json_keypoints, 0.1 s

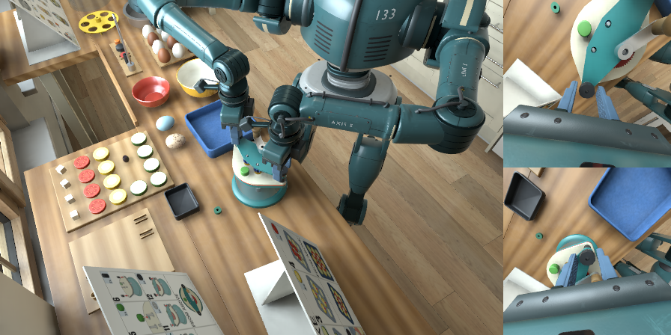R 350 -207 152, 0 0 -100, -97 -24 0, 36. L 415 -61 151, 0 0 -100, -99 14 0, 36. Base. Camera 921 92 869, -54 -25 -80, -38 92 -3
{"right": {"points": [349.6, -206.4, 272.0, 376.9, -199.7, 152.1, 322.9, -213.3, 152.0]}, "left": {"points": [414.9, -60.8, 271.0, 387.6, -56.7, 150.9, 442.6, -64.7, 151.0]}, "base": [0.0, 0.0, 0.000]}

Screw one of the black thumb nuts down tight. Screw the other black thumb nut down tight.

{"right": {"points": [349.5, -206.6, 272.0, 372.9, -186.8, 152.1, 326.9, -226.3, 152.0]}, "left": {"points": [415.0, -60.9, 271.0, 386.0, -70.6, 150.9, 444.2, -50.9, 151.0]}}
